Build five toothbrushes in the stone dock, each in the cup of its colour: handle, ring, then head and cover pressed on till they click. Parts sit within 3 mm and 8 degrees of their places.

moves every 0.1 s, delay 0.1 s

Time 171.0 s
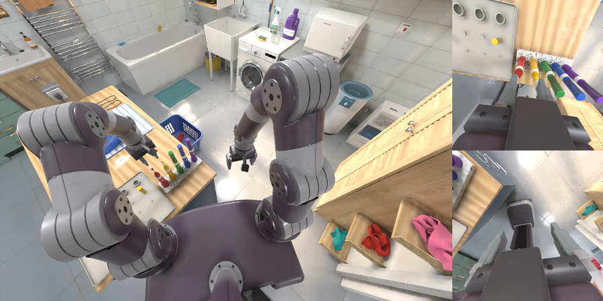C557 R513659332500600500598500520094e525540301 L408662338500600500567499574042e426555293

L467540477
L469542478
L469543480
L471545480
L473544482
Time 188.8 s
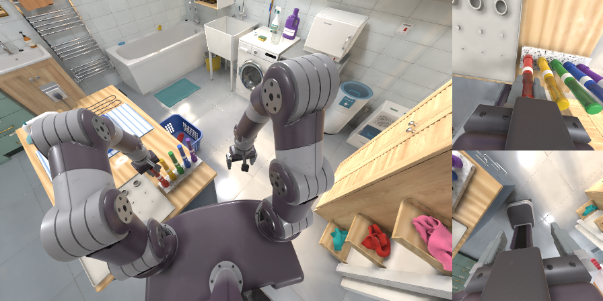C557 R514659332500600500598500520094e525540301 L411675330500600500568500573023e426560294

hold
hold
L500499499
hold
hold
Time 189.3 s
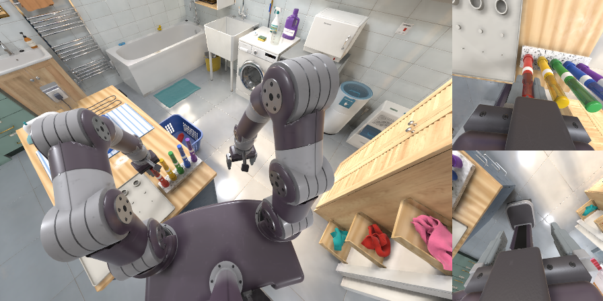C557 R513659332500600500598500520094e525540301 L411675330500600500568500573023e426560295

hold
L501502499
L501506499500500500519
L500505499
hold
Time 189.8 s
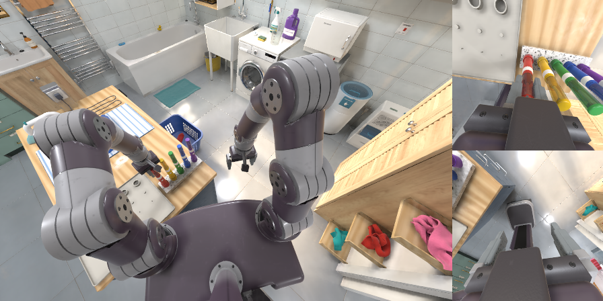C557 R513659332500600501598500520094e525540301 L411677330500600500568500573040e425561295

hold
L501497498
L503486497
L505474495
L515468487
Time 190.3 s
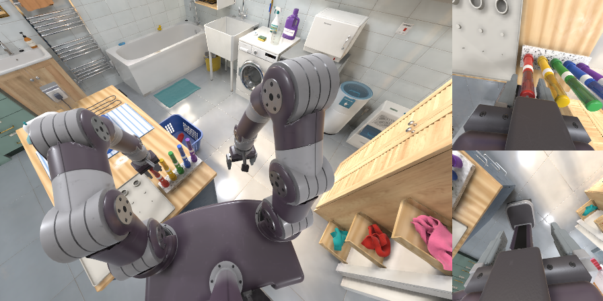C557 R513659332500600500598500520094e525540301 L412673329500600500568500573042e426560294

L526469477
L533474471
L534478469
Re500501500 L529485474e516483477
L522490480e510487485
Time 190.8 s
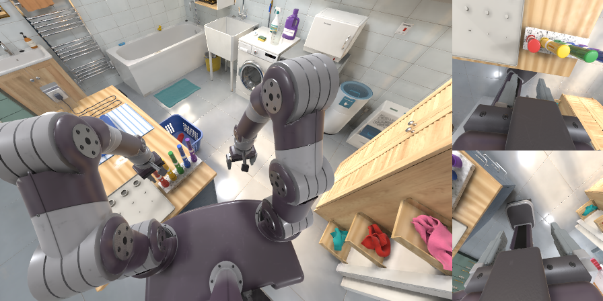C557 R513659332500600500598500520094e524540302 L425660317499600501568500573042e435547279

L512495489e505493493
Le501498498
hold
L500500499
hold
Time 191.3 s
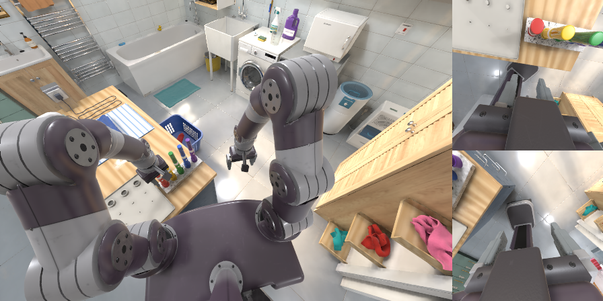C557 R513660332500600501598500520094e525540302 L430659313500600500568500573042e439544275

hold
hold
hold
hold
hold
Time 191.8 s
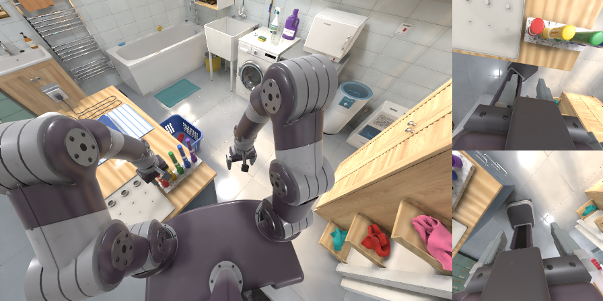C557 R513660332500600501598500520094e524540302 L429659313500600500568500573042e438544275

hold
hold
hold
hold
hold
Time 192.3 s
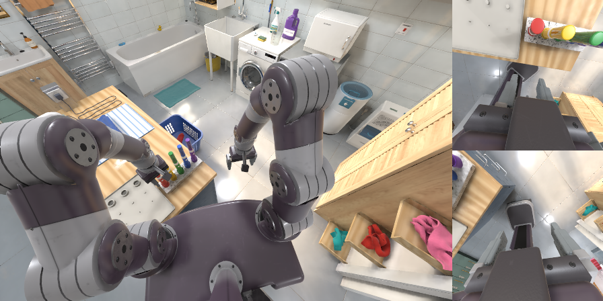C557 R513660332500600501598500520094e525540302 L429659313500600500568500573042e438544275

done
